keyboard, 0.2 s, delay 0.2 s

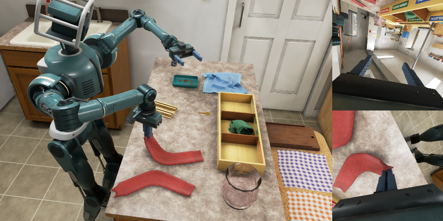R -67 831 888, 0 100 0, -87 0 48, 4. L 123 653 1201, 44 1 -90, 90 -1 44, 85. Base. Camera 900, 1 62 78, 100 -1 0

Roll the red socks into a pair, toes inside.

R> d15 r44 s8 x4
